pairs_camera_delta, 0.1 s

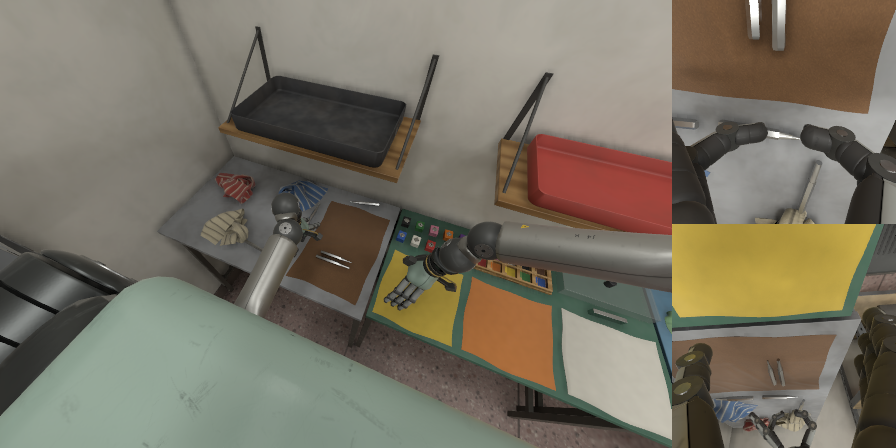R 197 170 735, -32 43 84, -39 75 -53, 126, tips 0 -75 145, 23 74 147, 0 74 147, -23 74 147. L -128 76 858, 3 53 85, -42 78 -47, 26, tips 0 23 129, 23 -100 131, 0 -21 131, -23 -102 129. Base. Head 23 54. Camera 806, 0 -58 -81

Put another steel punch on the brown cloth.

R: position x=+0 y=+0 z=+0 | L: position x=-42 y=-5 z=+4 rotation rx=+0.0 ry=+0.4 rz=+1.0 grip=+1 thumb thumb_x=+0 thumb_y=+0 thumb_z=+0 index index_x=+0 index_y=-3 index_z=-3 middle middle_x=+0 middle_y=+0 middle_z=+0 ring ring_x=+0 ring_y=+0 ring_z=+0 | base forward=+0 left=+0 turn_left=+0.0 | head pan=-0.1 tilt=-0.1
